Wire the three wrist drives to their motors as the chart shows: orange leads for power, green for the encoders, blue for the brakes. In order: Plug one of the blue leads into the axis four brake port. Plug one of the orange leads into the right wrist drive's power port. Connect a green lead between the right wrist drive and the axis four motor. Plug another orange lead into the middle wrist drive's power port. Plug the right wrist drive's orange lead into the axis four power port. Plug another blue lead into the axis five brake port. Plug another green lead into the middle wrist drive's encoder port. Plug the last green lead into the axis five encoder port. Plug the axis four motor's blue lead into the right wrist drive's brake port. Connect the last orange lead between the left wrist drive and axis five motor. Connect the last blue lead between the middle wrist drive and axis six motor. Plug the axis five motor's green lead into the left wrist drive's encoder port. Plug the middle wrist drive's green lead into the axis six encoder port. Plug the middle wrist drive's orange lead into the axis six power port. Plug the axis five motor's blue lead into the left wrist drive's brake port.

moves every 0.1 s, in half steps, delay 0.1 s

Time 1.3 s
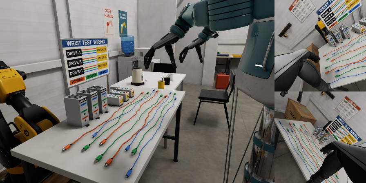C518 R583536515500600500401500511096t515488623i521606624m504606625e655438537 L526530436500600500599500489096t515512623i521394624m504394625e554485359

hold
Lm500502500
Li498500500m500519499
Li496500500m500544485
Li495500500m501555462
Lm502541456
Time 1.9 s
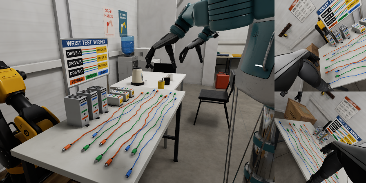C518 R583536515500600500401500511096t515488623i521606624m504606625e655438537 L526530436500600500599500489081t515512623i518394624m504439609e554485359

Li498500500m502518469
Lm501504487
Lm500501494
Lm500500495
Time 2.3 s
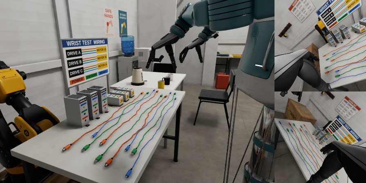C518 R583536515500600500401500511096t515488623i521606624m504606625e655438537 L526530436500600500599500489072t515512623i516395624m506456578e554485359

Rm500498500
Ri498500500m500481499
Ri496500500m500456485
Ri495500500m501445462
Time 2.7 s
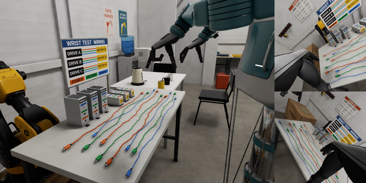C518 R583536515500600500401500511091t515488623i519605624m504584623e655438537 L526530436500600500599500489072t515512623i516394624m506456574e554485359

Rm502459456
Ri498500500m502482469
Rm501496487
Rm500499494
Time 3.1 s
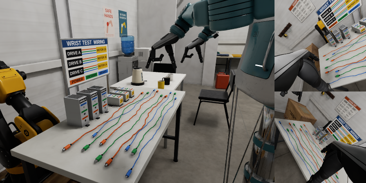C518 R583536515500600500401500511071t515488623i516605624m506544579e655438537 L526530436500600500599500489072t515512623i516394624m506456574e554485359

Rm500500495
hold
L503502503505498497500
L507508506510498492500e499500494
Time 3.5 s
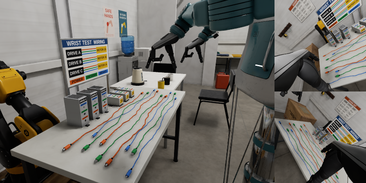C518 R583536515500600500401500511071t515488623i516605624m506544574e655438537 L526530436501600501599499489072t515512623i516394624m506456574e554485359

L512512511518496485500e498498489
L519514517523492479500e497496485
L526514520531488470500e498500483
L530510523539484464500e498498473
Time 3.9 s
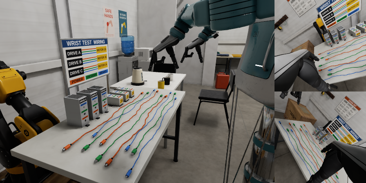C518 R583536515500600500401500511071t515488623i516605624m506544574e655438537 L530533440515597518599486494072t515512623i516394624m506456574e554485356

L535506526545478457500e497494467
L539498529548472449500e497496467
L538486531552464440500e500502465
L532470530556456431500e501500459
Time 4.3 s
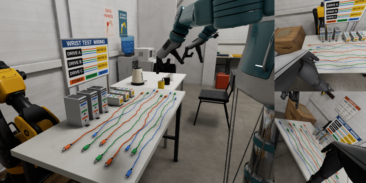C518 R583536515500600500401500511071t515488623i516605624m506544574e655438537 L539532447539575553588453502072t515512623i516394624m506456574e554484350

L523454528560448423500e502496453
L509440523562440415500e503494449
L488426516564434408500e504492448
L462414504565430400500e505494448
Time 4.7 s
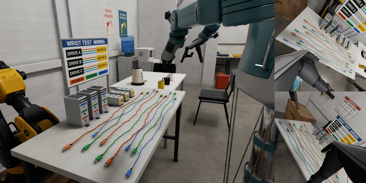C518 R583536515500600500401500511071t515488623i516605624m506544574e655438537 L541518454535517592544410500072t515512623i516394624m506456574e554483340

L434408485565424394500e511498443
L408412463566420388500e513496443
L386426440568418386500e515496444
L370442413573416385500
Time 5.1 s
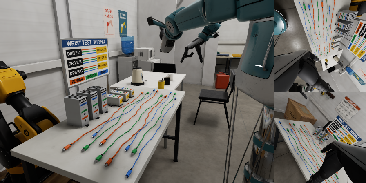C518 R583536515500600500401500511071t515488623i516605624m506544574e655438537 L516496445461464585473416452072t515512623i516394624m506456574e556482328

L361462387574414388500
L361488362575412392500
L370512340576410398500e522492449
L390534324576408408500e523492450
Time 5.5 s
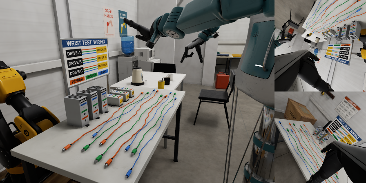C518 R583536515500600500401500511071t515488623i516605624m506544574e655438537 L489495417406484531474473407072t515512623i516394624m506456574e561481317

L413552312571406420500e522490456
L440564310564406432500e521488460
L468570313554408442500e523486460
L494572318544412450500e522488464
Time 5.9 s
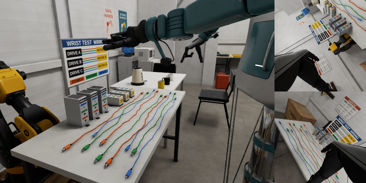C518 R583536515500600500401500511071t515488623i516605624m506544574e655438537 L476509376411534470537518409072t515512623i516394624m506456574e565478308

L516568329534416458500e522486468
L534562346527422463500e518484473
L547554365518428467500e517490477
L553546383510436472500e514494483
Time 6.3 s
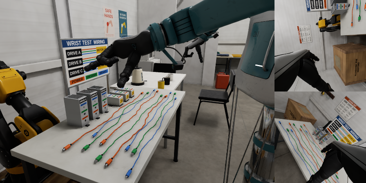C518 R583536515500600500401500511071t515488623i516605624m506544574e655438537 L484523341451563440584516448072t515512623i516394624m506456574e570476302

L557538402505446477500e514490483
L553530420502454480500e511490486
L547522437502462484500e508492490
L537514455501472488500e506494493
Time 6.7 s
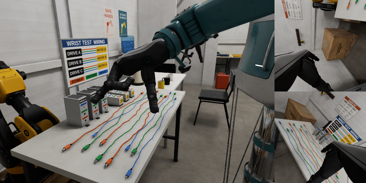C518 R583536515500600500401500511071t515488623i516605624m506544574e655438537 L496531323483570431598504481072t515512623i516394624m506456574e573474298

L525508473500482492500
L513502487499492494500
hold
L500500500
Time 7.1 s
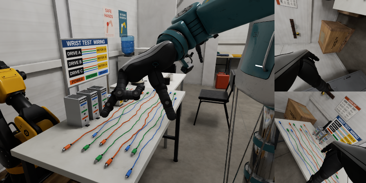C518 R583536515500600500401500511071t515488623i516605624m506544574e655438537 L500532319492571430599500489072t515512623i516394624m506456574e574474297

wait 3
R499500506502502500500
R494502517504504501500
R489504532508508502500e508520508
R484508546510510502500e513534513
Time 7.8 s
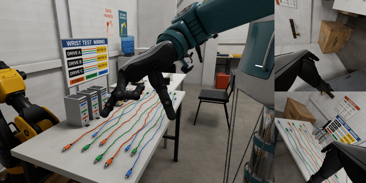C518 R582536518500600502401499513071t515488623i516605624m506544574e655440537 L500532319492571430599500489072t515512623i516394624m506456574e574474297

R483510556514514503500e513542515
R483514566516516500500e511548515
R482518572517518496500e507556516
R482524572516518493500e500562516
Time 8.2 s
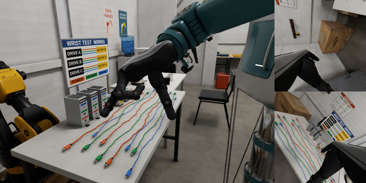C518 R578539530500599512403497523071t515488623i516605624m506544574e658450540 L500532319492571430599500488072t515512623i516394624m506456574e574474298

R482528570517516489500e494568517
R484532564516514483500e484572517
R483530556515512477500e466568515
R482528545514510472500e454558512
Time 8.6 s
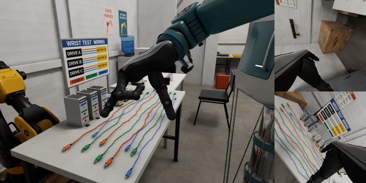C518 R575545545511597522406503534071t515488623i516605624m506544574e654464544 L500532319492571430599500488072t515512623i516394624m506456574e574473298

R478524534513504468500e443554510
R474516525512500464500
R471502518511496461500e430542503
R469490510509492461500e424530499
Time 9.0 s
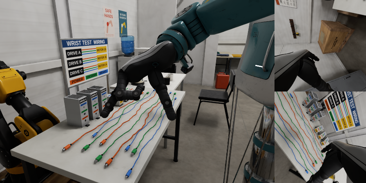C518 R571549552534589530410523537071t515488623i516605624m506544574e641474545 L500532319492571430599500488072t515512623i516394624m506456574e574474298

R460474503510488463500e417508496
R442460493517484469500e404494489
R416448481525482481500e398486481
R393450464531480501500e397488473
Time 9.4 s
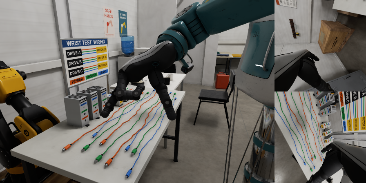C518 R562542552551575542415541532071t515488623i516605624m506544574e623474543 L500532319492571430599500488072t515512623i516394624m506456574e574474298

R381460447533478520500e410490470
R380470430529474533500e423494468
R392478423522474540500e437498470
R413484423512476538500
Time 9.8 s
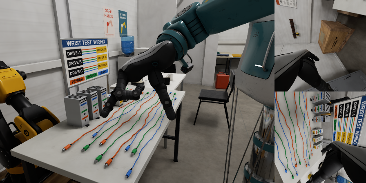C518 R538534541532570564405521524071t515488623i516606624m506544574e606473536 L500532319492571430599500489072t515512623i516394624m506456574e574474298

R435488432506480530500
R454492449503484521500
R472496469501490513500
R489500487501496506500
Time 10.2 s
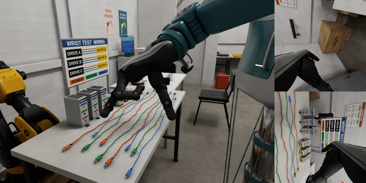C518 R524532529510571570401502512071t515488623i516606624m506544574e600474533 L500532319492571430599500488072t515512623i516394624m506456574e574474298

R499500496
hold
hold
hold
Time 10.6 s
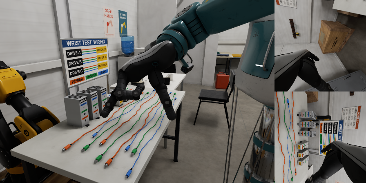C518 R523532528508571570401500511071t515488623i516606624m506544574e600474533 L500532319492571430599500488072t515512623i516394624m506456574e574474298

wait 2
Re500500502 L500498500e502506498
R500498500e502504502 Le500510498
R500498500e503510503 Le500512498
Re503512503 Le501512496
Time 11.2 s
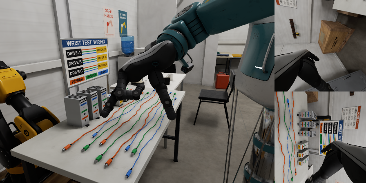C518 R523531528508571570401500511071t515488623i516606624m506544574e600475533 L500532319492571430599500488072t515512623i516394624m506456574e574475297

Re503514503 Le501516496
Re503520505 Le501520496
Re505520505 Le503520495
Re505524505 L500498500500498500500e503526495
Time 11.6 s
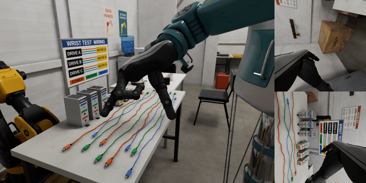C518 R523532528508571570401500511071t515488623i516606624m506544574e601479534 L500532319492571430599500488072t515512623i516394624m506456574e574479296

Re503524505 Le501524496
Re503528505 Le501526496
Re503530505 Le503530495
Re503526503 Le501528494
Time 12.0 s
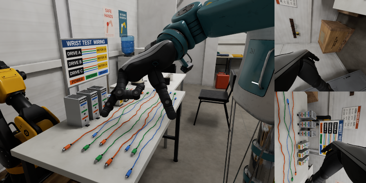C518 R523532528508571570401500511071t515488623i516606624m506544574e602485535 L500531319492571430599500489072t515512623i516394624m506456574e575485295

Re502522502 Le501524496
Re501522504 Le501520496
Re502524502 Le501522496
Re500524502 L500500498e499524496
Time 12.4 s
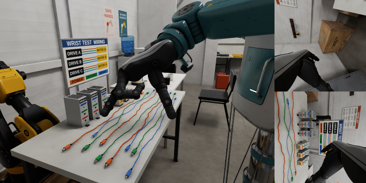C518 R523531528508571570401500511071t515488623i516606624m506544574e602490535 L500531319492571430599500489072t515512623i516394624m506456574e575490295

Re502520500 Le499522496
Re498520500 Le500520500
Re500522502 Le500522498
Re500526502 Le498526500
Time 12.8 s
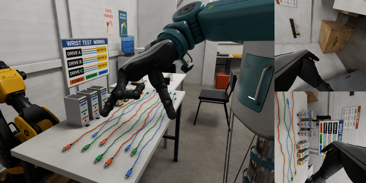C518 R523532528508571570401500511071t515488623i516606624m506544574e602494536 L500531319492571430599500489072t515512623i516394624m506456574e575494294

Re498530502 Le498530500
Re498532502 L500500502e496532499
Re498528502 L500500500e496528499
Re498522502 Le498520500
